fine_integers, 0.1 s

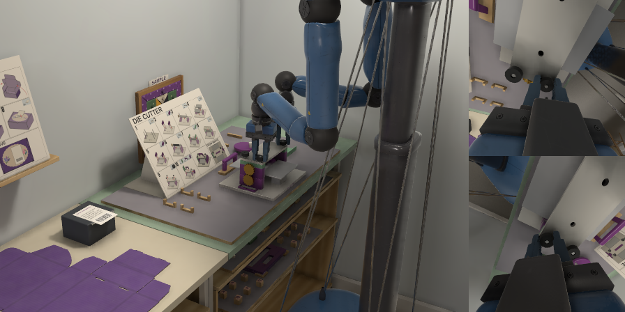R 320 -82 147, 0 0 -100, 77 64 0, 26. L 319 87 145, 0 0 -100, -98 -20 0, 26. Base. Camera -625 1845 1001, 47 -79 -39, -86 -52 1
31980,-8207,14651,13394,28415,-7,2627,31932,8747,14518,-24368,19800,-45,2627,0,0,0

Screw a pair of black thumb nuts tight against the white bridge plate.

31938,-8122,14627,20083,24157,-9,0,31965,8758,14502,-19617,24525,-49,24,3,8,1
